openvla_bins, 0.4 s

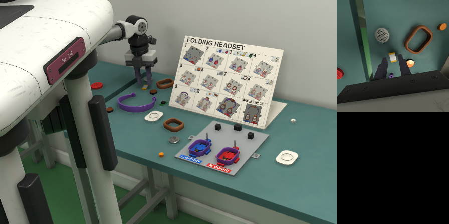R -91 -116 1803, 11 87 49, 94 7 -33, 30. Base. Camera 1546, -10 -86 -49

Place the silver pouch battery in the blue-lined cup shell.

129 135 132 128 126 129 69 128 128 128
